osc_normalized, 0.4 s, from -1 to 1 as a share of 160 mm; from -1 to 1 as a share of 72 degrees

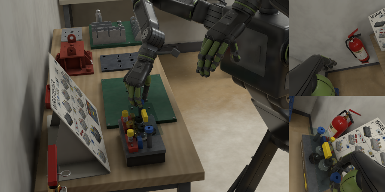R 408 -182 995, 1 -2 -100, 91 41 0, 19, tips 15 30 124, 24 62 125, 6 65 125, -10 43 56, -22 41 51. L 403 210 1279, 0 0 -100, -100 0 0, 96, tips 15 12 123, 21 -106 124, 4 -106 125, -13 -107 122, -28 -104 102. Base. Camera 1109 1028 1766, -45 -76 -47, -85 53 -4

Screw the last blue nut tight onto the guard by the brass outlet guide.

[0.007, 0.002, 0.000, 0.007, 0.002, -0.320, 0.93, 0.003, 0.021, -0.007, -0.004, -0.008, -0.001, 0.002, -0.006, -0.007, 0.000, 0.000, 0.000, 0.000, 0.000, 0.000, 0.000, 0.000, 0.000, 0.000, 0.000, 0.000, -1.00, 0.000, 0.000, 0.000, 0.000, 0.000, 0.000, 0.000, 0.000, 0.000, 0.000, 0.000, 0.000, 0.000, 0.000, 0.000, 0.000, 0.000, 0.000]
